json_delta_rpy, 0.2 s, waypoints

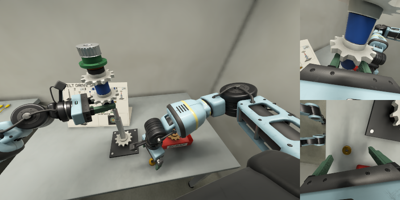R 384 -89 802, -1 8 -100, 97 25 1, 110. L 519 37 1074, 23 -96 -17, -97 -23 1, 44. Base. Head -17 40. Camera 190 -25 1334, 73 -23 -64, -29 -96 0

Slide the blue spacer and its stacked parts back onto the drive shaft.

{"right": {"position": {"x": -11.8, "y": -4.7, "z": -26.5}, "rotation": {"roll": -5.0, "pitch": -1.0, "yaw": 0.5}}, "left": {"position": {"x": 7.0, "y": -14.5, "z": 1.9}, "rotation": {"roll": -0.3, "pitch": -0.7, "yaw": 0.6}, "grip": 0.31}, "base": {"forward": 0.1, "left": -0.4, "turn_left": 0.0}}
